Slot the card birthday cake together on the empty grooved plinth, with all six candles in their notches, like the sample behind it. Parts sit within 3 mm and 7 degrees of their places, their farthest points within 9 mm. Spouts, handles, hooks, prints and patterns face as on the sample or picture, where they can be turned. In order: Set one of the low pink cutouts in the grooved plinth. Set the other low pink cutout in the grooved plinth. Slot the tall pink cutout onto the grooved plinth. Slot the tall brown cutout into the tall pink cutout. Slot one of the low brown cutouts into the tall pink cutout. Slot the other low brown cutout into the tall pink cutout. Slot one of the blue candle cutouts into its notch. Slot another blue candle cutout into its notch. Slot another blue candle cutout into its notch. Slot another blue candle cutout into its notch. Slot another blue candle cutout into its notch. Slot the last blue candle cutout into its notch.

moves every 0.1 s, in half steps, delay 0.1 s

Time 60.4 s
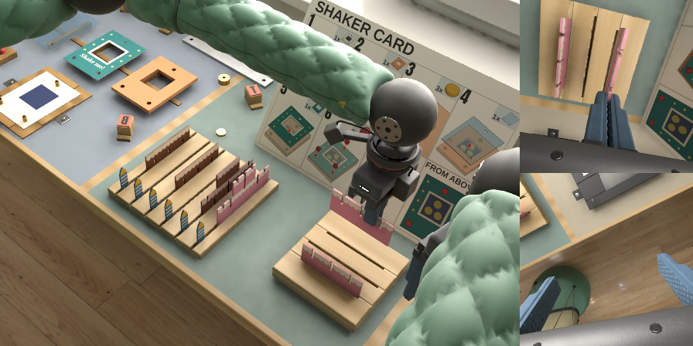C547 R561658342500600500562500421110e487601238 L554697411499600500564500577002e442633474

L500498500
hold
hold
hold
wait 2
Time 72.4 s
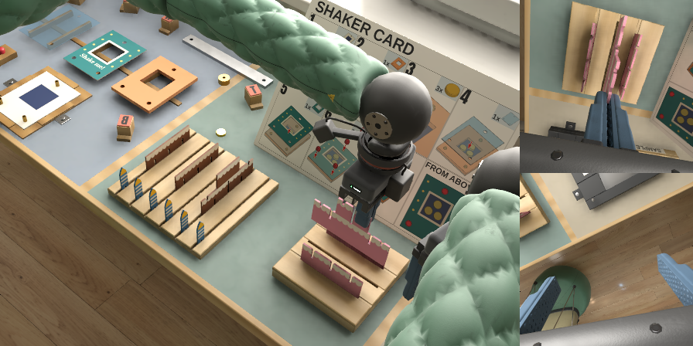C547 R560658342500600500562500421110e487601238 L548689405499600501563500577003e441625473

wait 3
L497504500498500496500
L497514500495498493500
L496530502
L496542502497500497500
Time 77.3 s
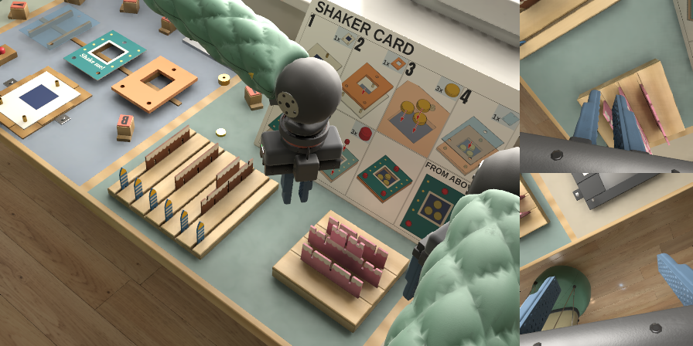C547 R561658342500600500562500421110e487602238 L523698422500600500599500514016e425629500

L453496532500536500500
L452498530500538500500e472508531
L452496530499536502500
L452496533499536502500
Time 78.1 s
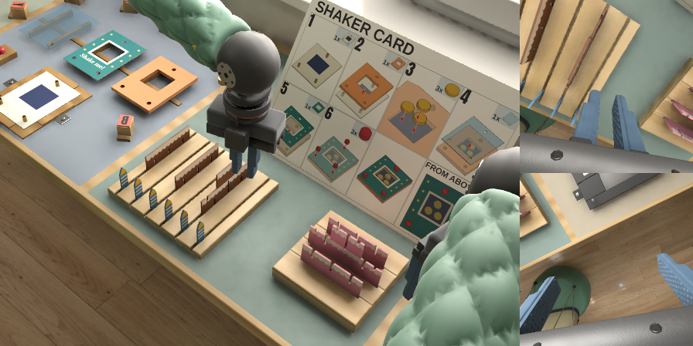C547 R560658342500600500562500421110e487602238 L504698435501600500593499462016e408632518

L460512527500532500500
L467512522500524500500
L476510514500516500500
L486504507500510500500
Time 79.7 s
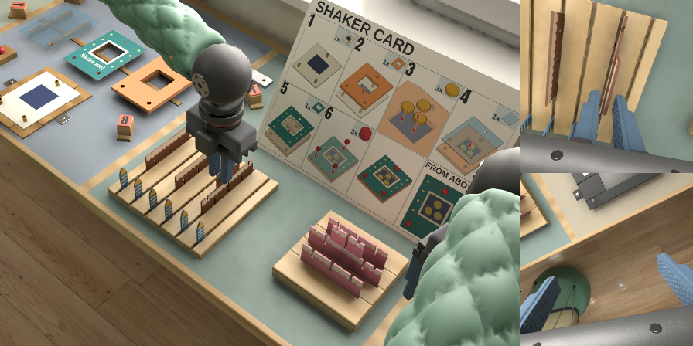C547 R561658342500600500562500421110e487602238 L494709442500600500578500438016e400639526

hold
L497496500500500500484
hold
hold
hold
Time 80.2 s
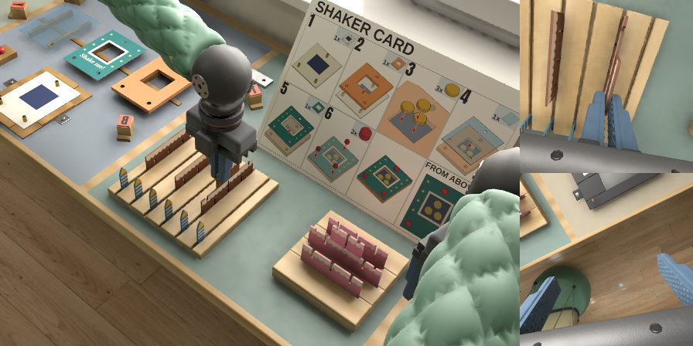C547 R561658342500600500562500421110e487602238 L494709442500600500578500438006e400639526

hold
hold
L497490500
L497478500
L497454500
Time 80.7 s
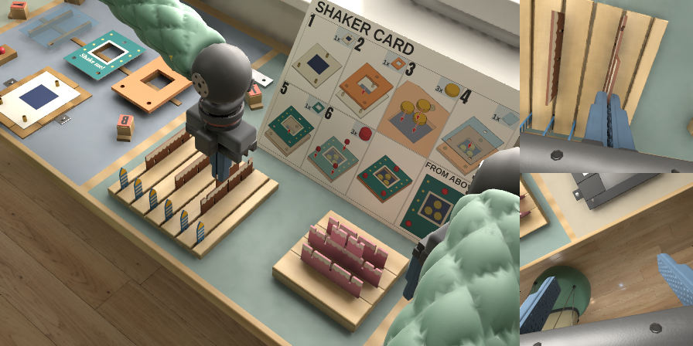C547 R561658342500600500562500421110e487602238 L494708442500600500578500438002e400639526

L498434499
L500420497e504466488
L505416494e508460484
L524420481
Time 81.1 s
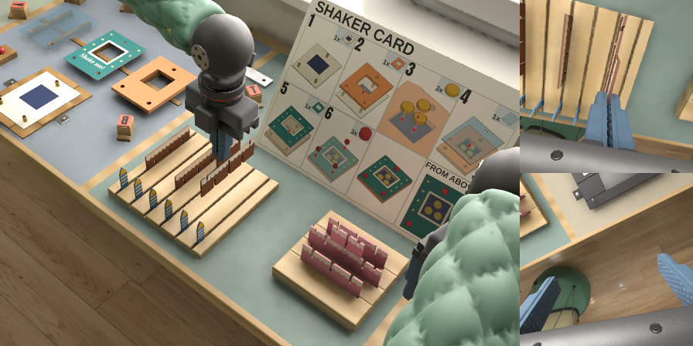C547 R560658342500600500562500421110e487602238 L494694442500600500578500438002e399633525

L546436463
L566460445
L577482437
L581492432e585502422
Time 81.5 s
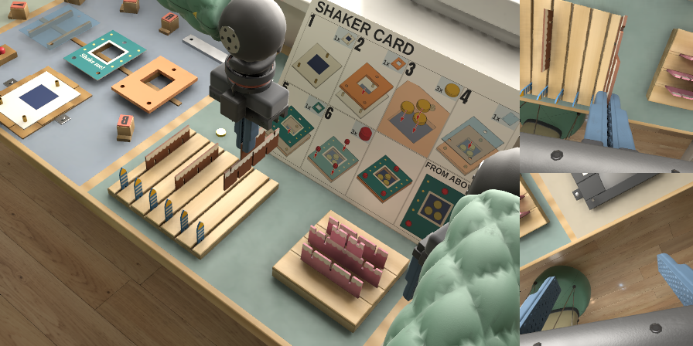C547 R561658342500600500562500421110e487602238 L506682432499600500578501438002e408626516

L581496432e583506418
L581496432500502497500e580512415
L581498432e579516410
L577496437e571514410
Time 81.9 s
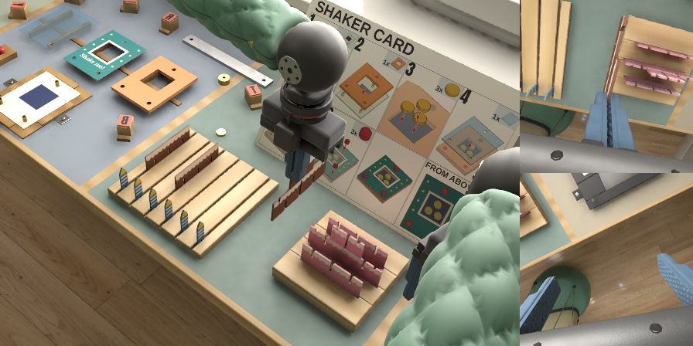C547 R561658342500600500562500421110e487602238 L525682417499600500578501437002e424626499

L568496445
L553496458
L535498469
L520498482
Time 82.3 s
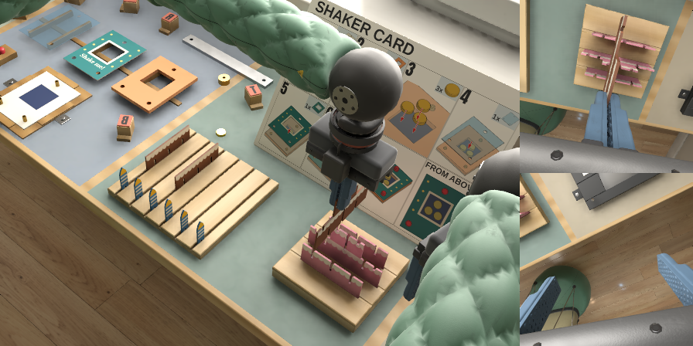C547 R561658342500600500562500421110e487601238 L539682406499600500578500437002e436627483

L509496492
L501496498
hold
hold
hold
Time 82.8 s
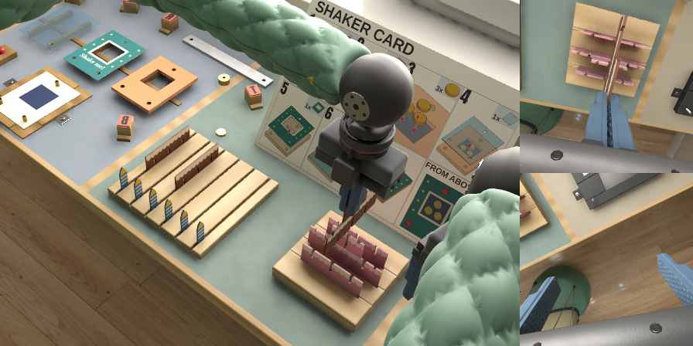C547 R560658342500600500562500421110e487601238 L541682404500600500578500437002e438628479

L497508500
L497520500
L497536500
L497546500
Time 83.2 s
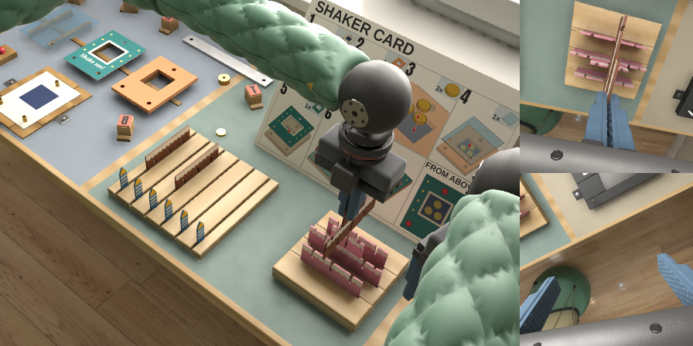C547 R561658342500600500562500421110e487601238 L542686404500600500578500437002e439629479

L497544500
L497538500
L497532500
L497526500500502500500
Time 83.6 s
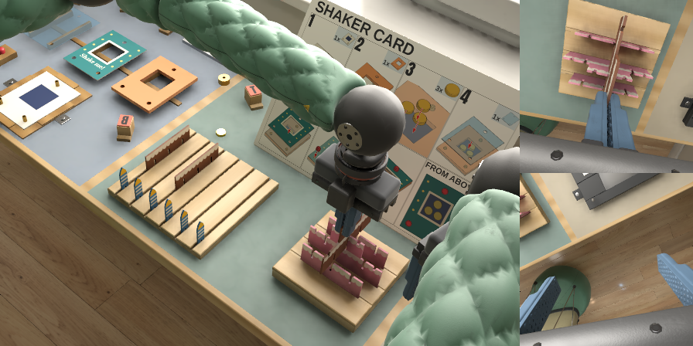C547 R560658342500600500562500421110e487601238 L542695404500600500578500437002e440634480

L497522500
L497522500500500500500
L497522500
L497524500
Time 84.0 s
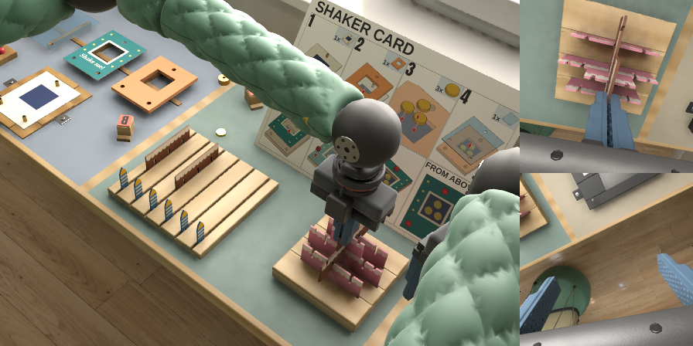C547 R561658342500600500562500421110e487601238 L542700404500600500577500437002e440637480

L497522500
L497516500
L497512500
L497510500
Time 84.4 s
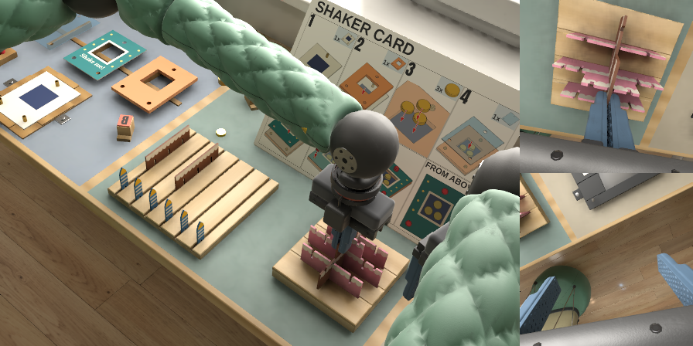C547 R561658342500600500562500421110e487601238 L542705404500600500577500436002e440639481

hold
hold
hold
L497502500500500500513
L497498500
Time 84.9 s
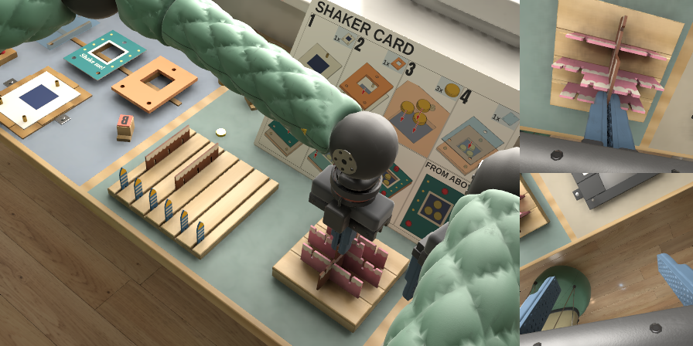C547 R560658342500600500562500421110e487601238 L542705404500600500577500437002e441640481

hold
hold
hold
hold
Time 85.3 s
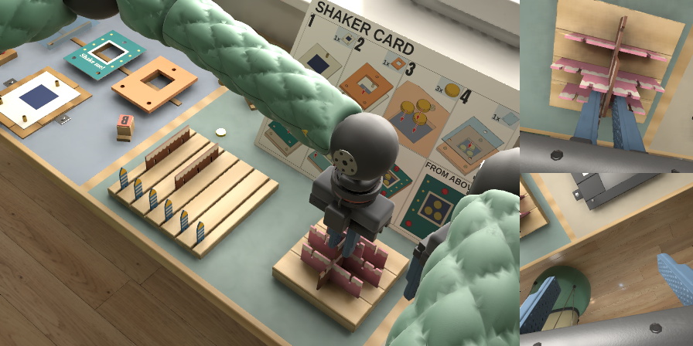C547 R561658342500600500562500421110e487601238 L542705404500600500577500437015e440640481

hold
hold
L497492500
L497484500
L494470501
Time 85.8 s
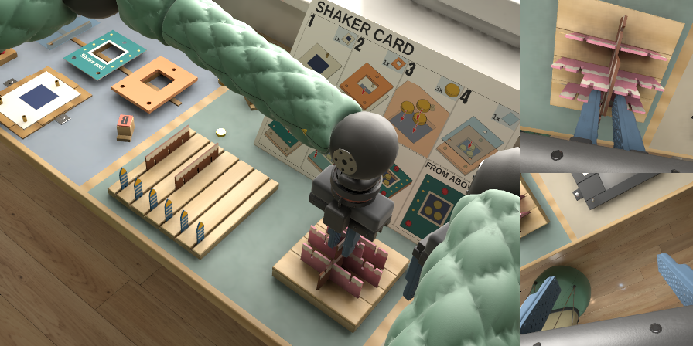C547 R561658342500600500562500421110e487601238 L542705404500600500577500437015e440640481

L492460504
L477466515
L460478530e483492527
L441488550e465492552
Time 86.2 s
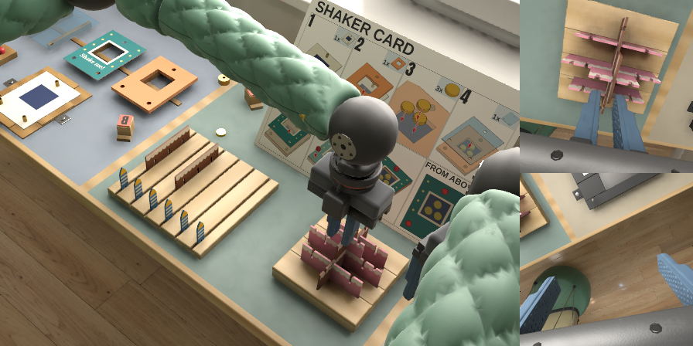C547 R561658342500600500562500421110e487601238 L540699405500600500577500436015e439636483

L425492560
L417496564
L417498564
L416498565
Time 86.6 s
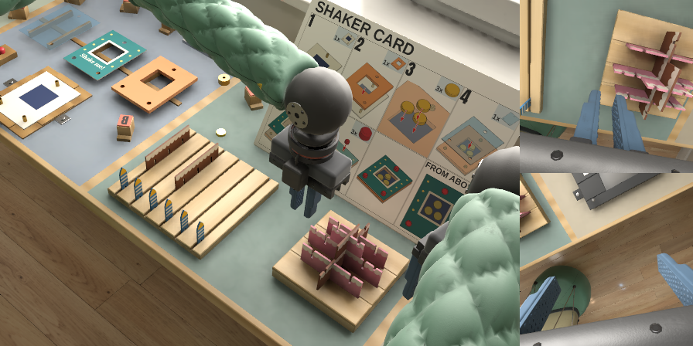C547 R560658342500600500562500421110e487602238 L525697418501600500577500436015e427633499

L414498567e438502566
L414498567499498502500e435502563
L416502565e433504559
L416510565
